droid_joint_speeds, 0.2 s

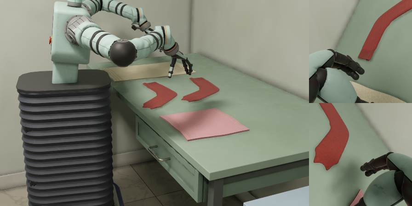R joints 42 81 -32 128 85 -73 56, 456 -252 959, 0 0 -100, 92 39 0, 81, tips 13 -10 103, 18 89 104, 3 90 105. L joints 64 89 -60 129 81 -60 60, 457 247 958, 0 0 -100, -92 39 0, 54, tips 13 -6 105, 18 -73 106, 4 -73 105. Torso joints 233. Base. Camera -10 -1937 1445, 20 92 -33, 98 -21 0

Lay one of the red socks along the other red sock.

[0.08, -0.20, -0.10, -0.11, -0.06, -0.06, -0.07, 0.00, 0.001, 0.019, 0.005, 0.000, -0.019, 0.005, 0.000, -0.024, 0.000, 0.00, -0.23, -0.03, -0.18, -0.15, -0.07, 0.09, 0.34, 0.000, -0.007, -0.001, 0.000, 0.000, 0.000, 0.000, 0.005, 0.000, 0.000, -0.001, -0.002, 0.00]
